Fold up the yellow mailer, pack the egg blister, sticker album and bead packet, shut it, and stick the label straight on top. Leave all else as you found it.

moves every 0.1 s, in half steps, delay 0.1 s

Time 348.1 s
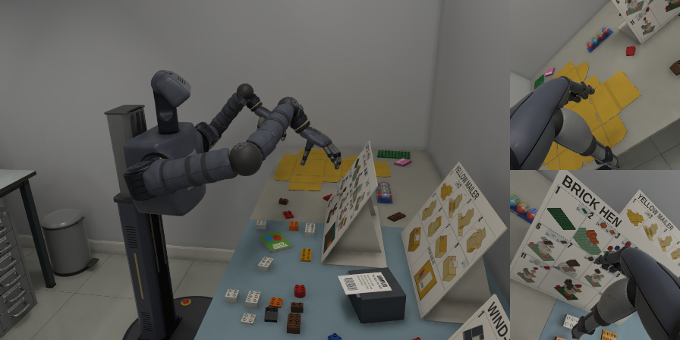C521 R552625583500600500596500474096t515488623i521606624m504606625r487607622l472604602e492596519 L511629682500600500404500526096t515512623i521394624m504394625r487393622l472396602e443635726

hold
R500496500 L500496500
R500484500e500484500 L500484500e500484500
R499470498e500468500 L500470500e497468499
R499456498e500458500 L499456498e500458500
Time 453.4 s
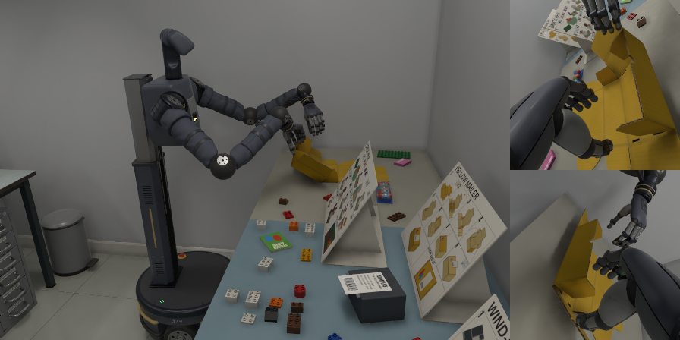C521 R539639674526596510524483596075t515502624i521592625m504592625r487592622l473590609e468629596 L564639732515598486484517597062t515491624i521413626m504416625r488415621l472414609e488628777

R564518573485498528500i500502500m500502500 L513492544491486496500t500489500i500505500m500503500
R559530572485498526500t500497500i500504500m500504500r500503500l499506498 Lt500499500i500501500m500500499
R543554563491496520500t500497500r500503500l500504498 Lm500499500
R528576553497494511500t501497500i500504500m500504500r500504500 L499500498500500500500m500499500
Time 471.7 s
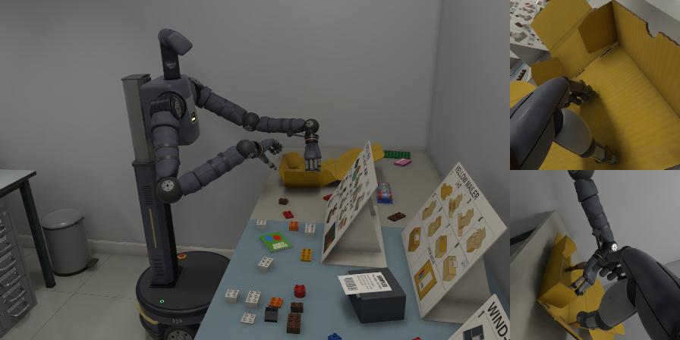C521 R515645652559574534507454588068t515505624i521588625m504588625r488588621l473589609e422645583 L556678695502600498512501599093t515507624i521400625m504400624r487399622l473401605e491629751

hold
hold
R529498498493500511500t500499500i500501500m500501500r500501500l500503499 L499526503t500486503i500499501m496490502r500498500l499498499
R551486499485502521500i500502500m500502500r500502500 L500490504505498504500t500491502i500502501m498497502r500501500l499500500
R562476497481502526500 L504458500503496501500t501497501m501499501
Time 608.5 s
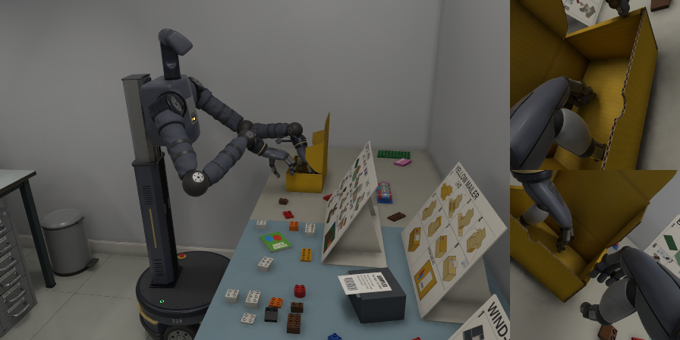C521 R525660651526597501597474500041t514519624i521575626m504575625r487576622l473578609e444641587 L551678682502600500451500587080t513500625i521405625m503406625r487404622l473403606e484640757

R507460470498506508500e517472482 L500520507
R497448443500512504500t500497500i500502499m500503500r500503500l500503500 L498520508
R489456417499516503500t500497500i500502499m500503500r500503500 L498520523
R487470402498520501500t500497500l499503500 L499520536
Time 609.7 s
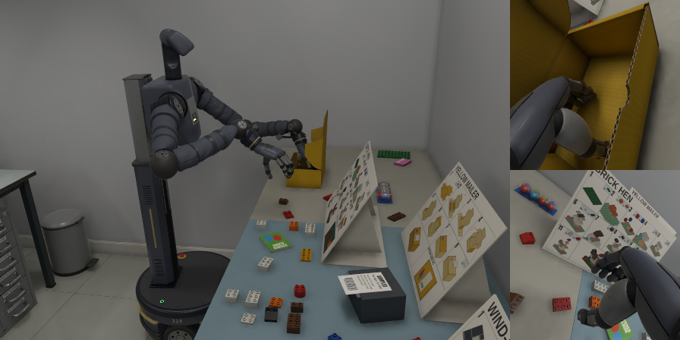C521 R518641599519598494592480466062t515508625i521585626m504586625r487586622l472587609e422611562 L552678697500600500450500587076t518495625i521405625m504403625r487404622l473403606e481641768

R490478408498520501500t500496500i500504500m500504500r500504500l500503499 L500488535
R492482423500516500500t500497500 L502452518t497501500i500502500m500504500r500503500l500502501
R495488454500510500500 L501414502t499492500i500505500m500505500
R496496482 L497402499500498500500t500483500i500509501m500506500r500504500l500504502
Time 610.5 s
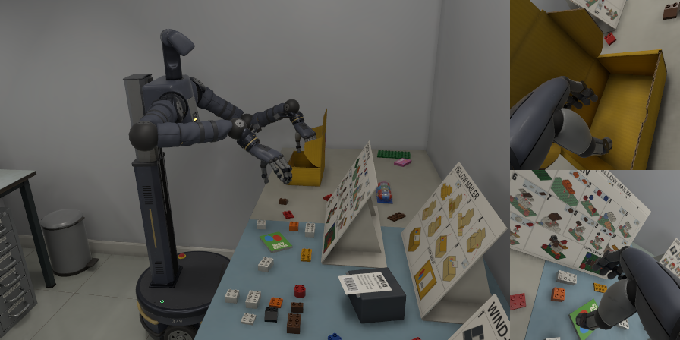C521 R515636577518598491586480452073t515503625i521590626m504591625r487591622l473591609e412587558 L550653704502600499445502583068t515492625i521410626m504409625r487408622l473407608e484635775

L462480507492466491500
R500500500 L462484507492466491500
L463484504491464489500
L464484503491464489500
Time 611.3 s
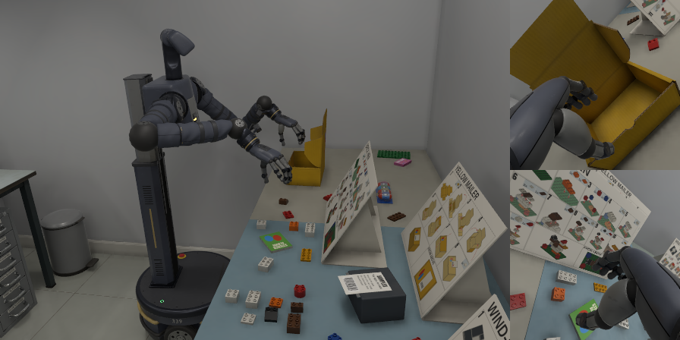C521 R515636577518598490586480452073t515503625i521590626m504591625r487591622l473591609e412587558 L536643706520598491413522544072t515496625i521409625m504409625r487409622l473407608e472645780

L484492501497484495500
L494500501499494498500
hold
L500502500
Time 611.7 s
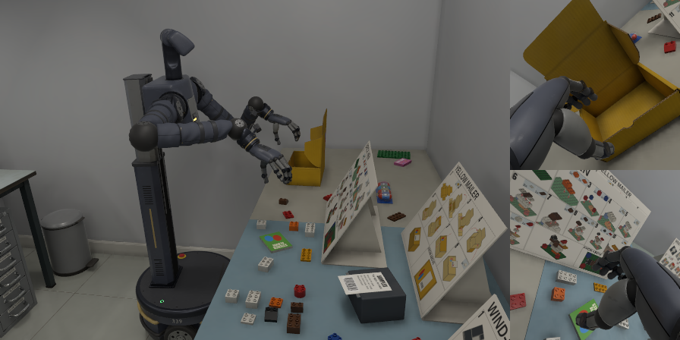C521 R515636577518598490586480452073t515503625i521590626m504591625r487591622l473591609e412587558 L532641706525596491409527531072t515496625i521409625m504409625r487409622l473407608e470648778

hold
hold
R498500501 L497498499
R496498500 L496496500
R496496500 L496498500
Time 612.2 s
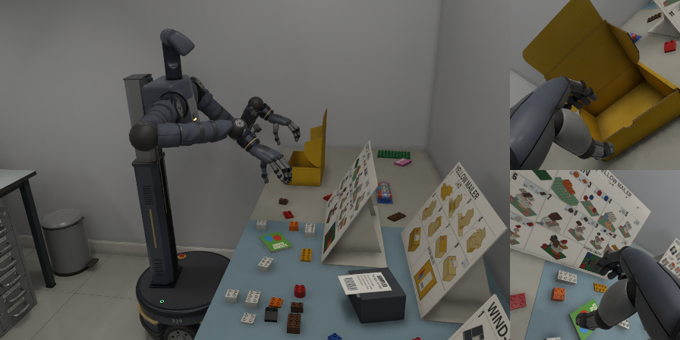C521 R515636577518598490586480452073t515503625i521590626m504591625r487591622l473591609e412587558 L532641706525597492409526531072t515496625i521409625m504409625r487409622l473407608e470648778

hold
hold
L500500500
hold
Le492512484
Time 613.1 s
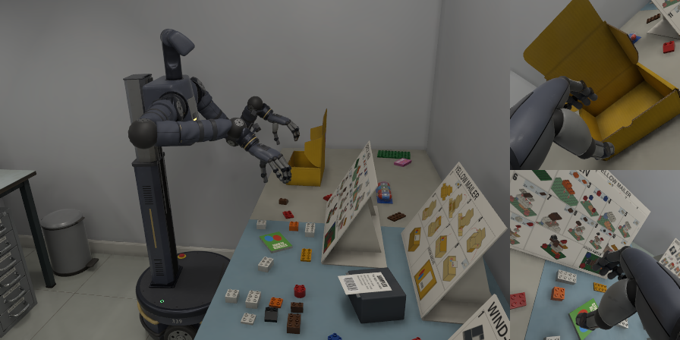C521 R514636577518598490586480452073t515503625i521590626m504591625r487591622l473591609e412585558 L531641706525597491409526532072t515496625i521409625m504409625r487409622l473407608e466653770

Le470526436
hold
Le494504487
hold
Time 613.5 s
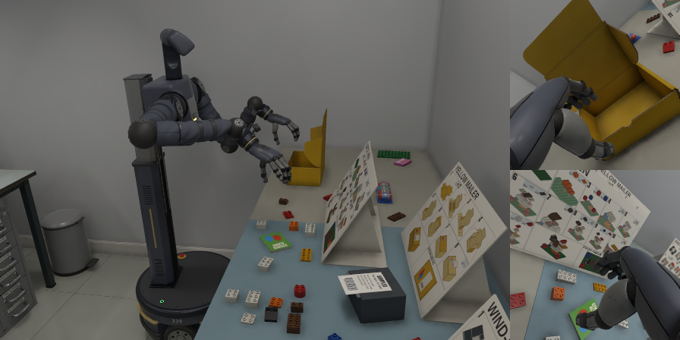C521 R514636577518598490586480452073t515503625i521590626m504591625r487591622l473591609e412585558 L531641706525597492409526532072t515496625i521409625m504409625r487409622l473407608e460659759

hold
hold
L500498500
R500492500e500488500 L500490500e500490500
R500478500e500474500 L501478502e500478500
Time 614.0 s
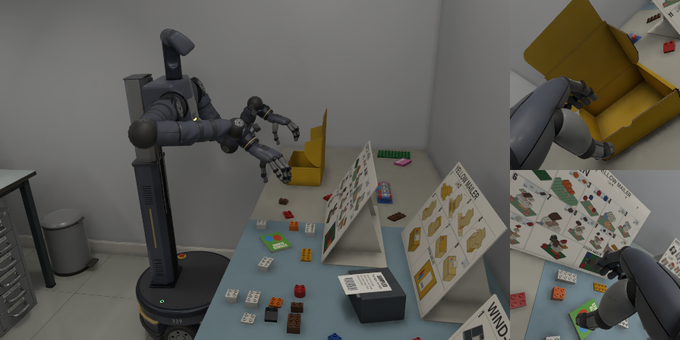C521 R514635577518598491586480452073t515503625i521590626m504591625r487591622l473591609e412585558 L531640706525597492409526531072t515496625i521409625m504409625r487409622l473407608e460659758

R498464501e500464500 L498466501e500466500
R498454501e498460501 L498456501e503458498
R500448500e498456501 L500448500e507454496
R500454500e500456500 L500452500e505456497
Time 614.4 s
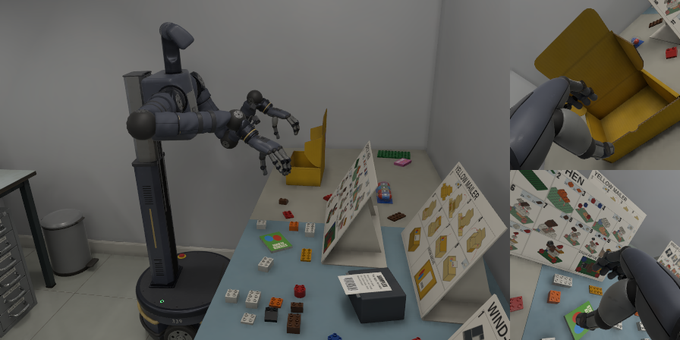C521 R514627577518598490586480452073t515503625i521590626m504591625r487591622l473591609e412578558 L531632706525596492409526531072t515496625i521409625m504409625r487409622l473407608e461652758

R500460500e500460500 L500460500e502458499
R500460500e500460500 L500462500e500460500
R500458500e500460500 L500460500e500458500
R498458501e500458500 L498458501e500458500
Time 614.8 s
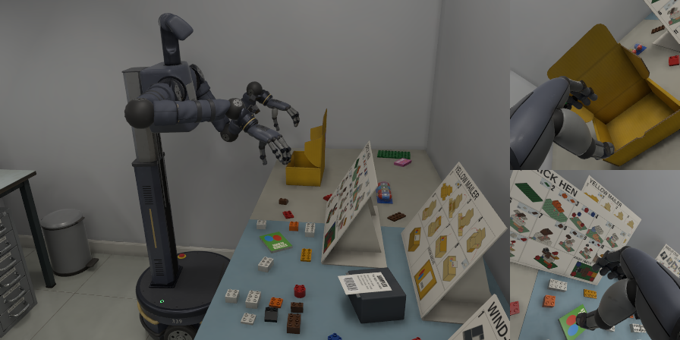C521 R514618577518598490586480452073t515503625i521590626m504591625r487591622l473591609e412569558 L531623706525597492409526531072t515496625i521409625m504409625r487409622l473407608e461643758

R498458501e500458500 L498458501e500458500
R500460500e500460500 L500460500e500460500
R501460502e500460500 L501460502e500460500
R500462500e500460500 L500460500e500460500
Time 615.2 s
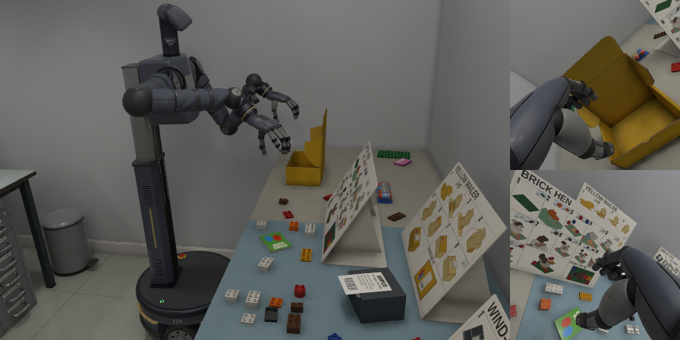C521 R514609577518598490586480452073t515503625i521590626m504591625r487591622l473591609e411560558 L531614706525597492409526531072t515496625i521409625m504409625r487409622l473407608e461634758

R500460500e500460500 L500462500e500460500
R500460500e500462500 L500462500e500460500
R500468500e500464500 L500468500e494462501
R500478500e502472499 L500480500e490470504
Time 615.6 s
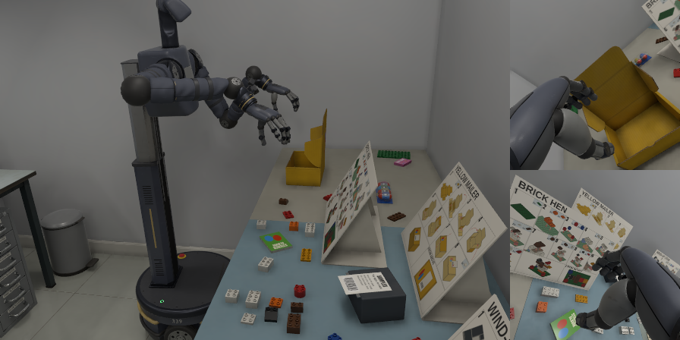C521 R514600577518598490586480452073t515503625i521590626m504591625r487591622l473591609e412552558 L531605706525597492409526531072t515496625i521409625m504409625r487409622l473407608e462626758

Re500486500
hold
L500498500
hold
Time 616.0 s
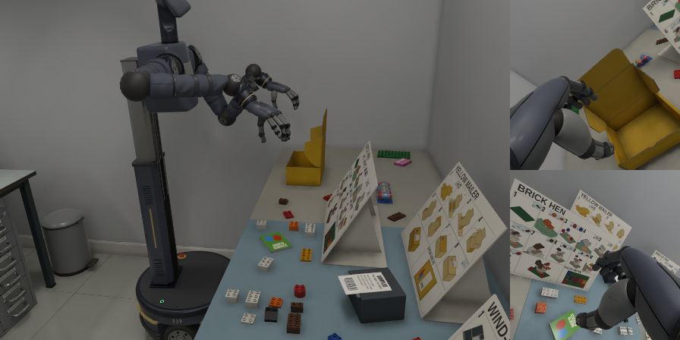C521 R514599577518598491586480452073t515503625i521590626m504591625r487591622l473591609e412548558 L531604706525597492409526532072t515496625i521409625m504409625r487409622l473407608e460622758

hold
B501500502
B505500511
R501500502 B512500527
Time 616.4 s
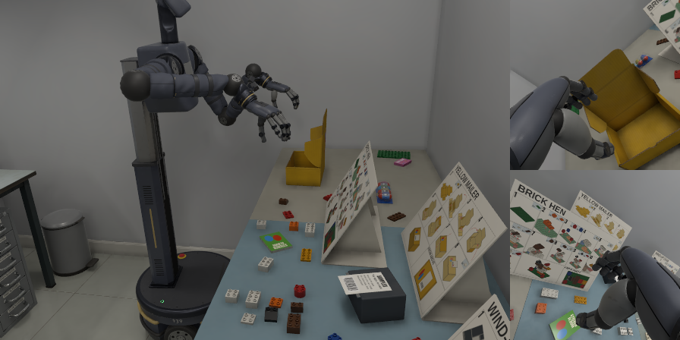C521 R515599577518598491586480453073t515503625i521590626m504591625r487591622l473591609e412548558 L531604707525596492409526531072t515496625i521409625m504409625r487409622l473407608e460622758

R507502503 L505502504 B520501543
R510502505 B526501557
R510502505 B531502565
L503502505 B533502570
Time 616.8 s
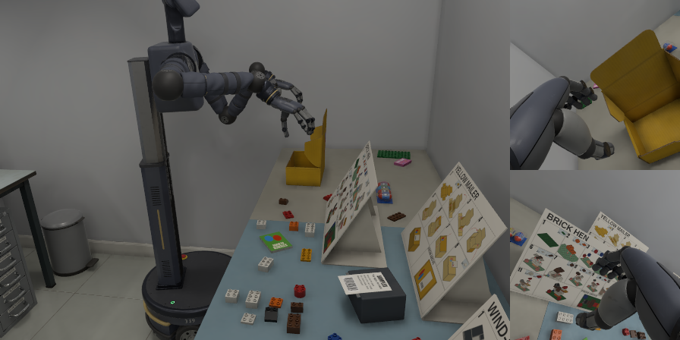C521 R539599594519598493591480465073t515503625i521590626m504591625r487591622l473591609e435549560 L538604724526596495405526519072t515496625i521409625m504409625r487409622l473407608e461622765

R499498503 B532502569
B530502564
B526502555
B520501542
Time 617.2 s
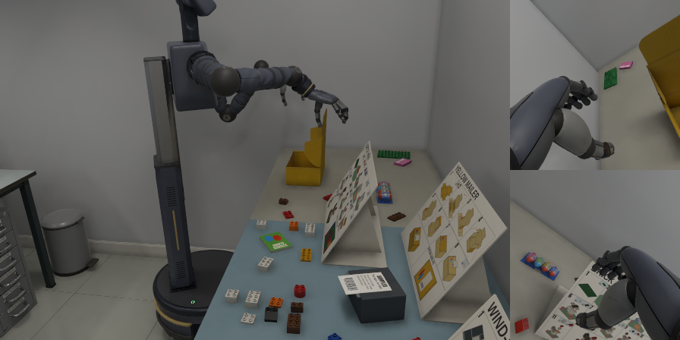C521 R571599625520598497597480484073t515503625i521590626m504591625r487591622l473591609e476550571 L544604752526597500403526499072t515496625i521409625m504409625r487409622l473407608e459622776

R496498498 L498498497 B513501526
hold
R491498494 L495496491
L494496494
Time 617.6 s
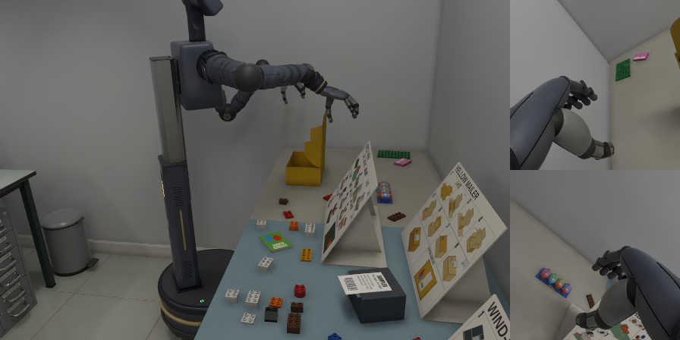C521 R580599637520598498598480490073t515503625i521590626m504591625r487591622l473591609e494549578 L545604762526597502404526493072t515496625i521409625m504409625r487409622l473407608e458622781

R498498497
hold
hold
hold
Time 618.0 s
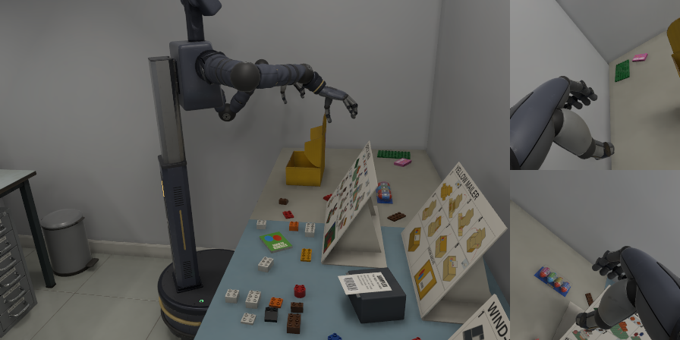C521 R580599636520598498597480490073t515503625i521590626m504591625r487591622l473591609e493548578 L544604761526597502404526493072t515496625i521409625m504409625r487409622l473407608e459622781

hold
R502502499t500499500i500501500m500501500r500501500l500503499
R529520505
R557542512501502497500t500498500i500502500m500502500r500502500l500503499
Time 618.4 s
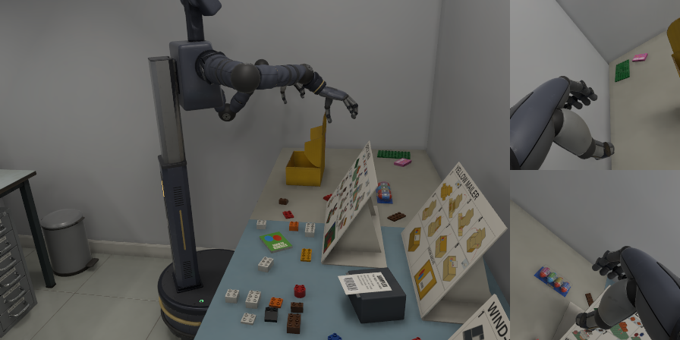C521 R580599635520598498597480490073t515503625i521591626m504591625r487592622l473592608e493549578 L544604761526596502404526493072t515496625i521409625m504409625r487409622l473407608e459622781

R576562512503502498500
R580568512502502496500t500498500i500502500m500502500r500502500l500502499
R571568508501502497500
R559566504501504497500t500498500i500503500m500502500r500502500l500502499
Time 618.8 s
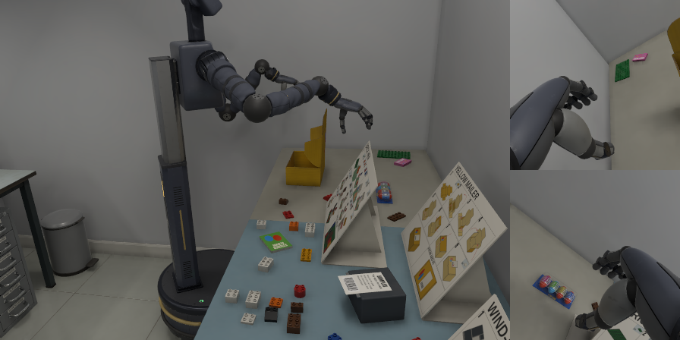C521 R596612638521598500597479488078t515500625i522593626m504593625r487594622l473594607e500575586 L544604761526597502404526493072t515496625i521409625m504409625r487409622l473407608e459622781

R556570499501504497500l499503499
R558578495501504497500t500497500i499503500m500503500r500503500l499504498
R559586492499504498500
R557592490499504498500t500498500i500502500m500502500r500502500l500503499
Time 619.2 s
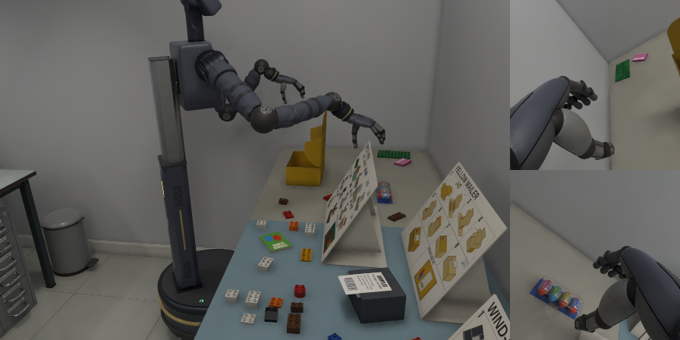C521 R609628638522598500597479486083t515498625i521596626m504596625r487596622l473595607e506588596 L544604761526596502404526493072t515496625i521409625m504409625r487409622l473407608e459622781

R556596491498506501500e528536556
R551596492498506501500m500501500
R549586496498506501500
R541576498497506502500
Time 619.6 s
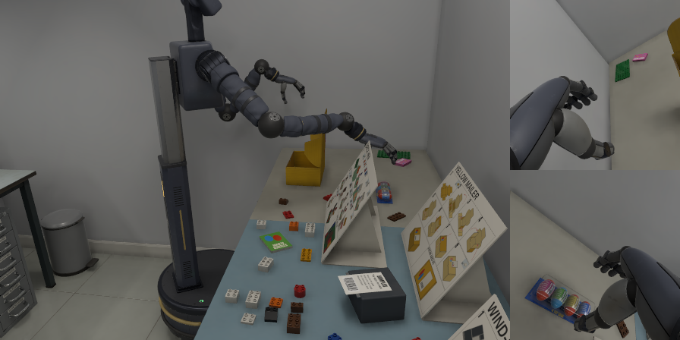C521 R620649636520598498596480482086t515496624i521598626m504597625r487597622l473598606e512596608 L544604761526597502404526493072t515496625i521409625m504409625r487409622l473407608e459622781

R523544500
R506514499
hold
hold
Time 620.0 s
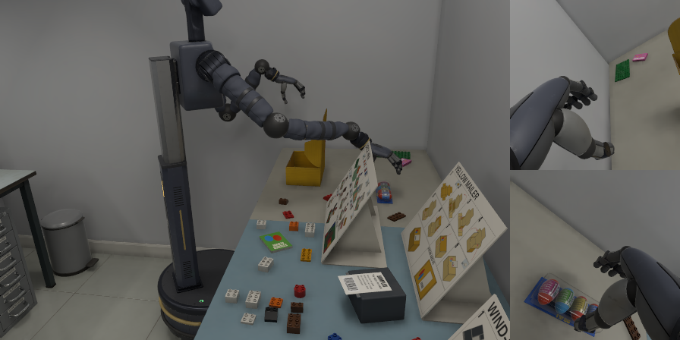C521 R624657636519598496596481481086t515496624i521598626m504597625r487597622l473598606e516599617 L544604761526597502404526493072t515496625i521409625m504409625r487409622l473407608e459622781

hold
hold
R500526500500502500500
R500552500500504500500
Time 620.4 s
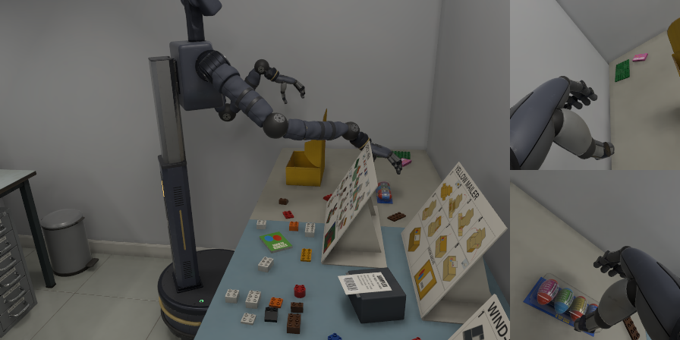C521 R624657636519598496596481481086t515496624i521598626m504597625r487597622l473598606e516599617 L544604761526597502404526493072t515496625i521409625m504409625r487409622l473407608e459622781

R498558501500504500500
R500546500
R500538500
R498534501
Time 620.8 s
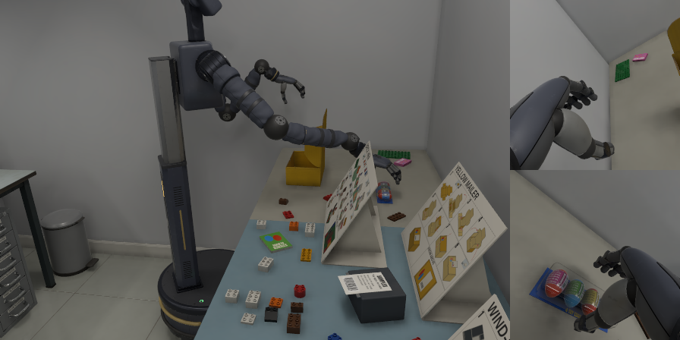C521 R624669636519598496596481478086t515496624i521598626m504597625r487597622l473598606e517602623 L544604761526597502404526493072t515496625i521409625m504409625r487409622l473407608e459622781

R500532500
R500530500
R500518500
hold
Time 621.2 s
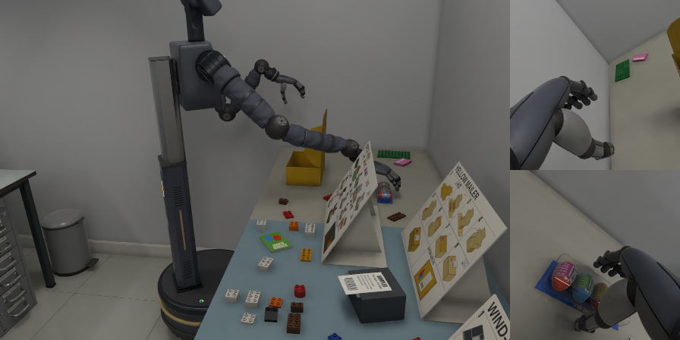C521 R624675636519598496596481478086t515496624i521598626m504597625r487597622l473598606e518604627 L544604761526597502404526493072t515496625i521409625m504409625r487409622l473407608e459622781

hold
Rt500504500i500497500m500495500r500496500l500498501
R499500498t500511500i500489500m500488500r500488500l500492503
Rt500511500m500488500l500491503
Rt500510499i500490499m500488500r500488500l500491502
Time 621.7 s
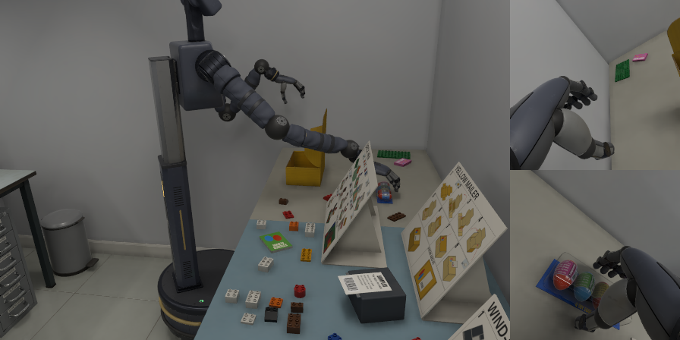C521 R624675636519598496596481478077t515501625i521593626m504592625r487593622l473596607e518604628 L544604761526597502404526493072t515496625i521409625m504409625r487409622l473407608e459622781

Rt500510500i500490500m500490500r500490500l500492501
Rt500509500i500490500m500495500r500495500l500493500
Rt500499500i500495500m500499500r500496500l500494500
Rt500502500i499500500m500499500r501499500l500494500
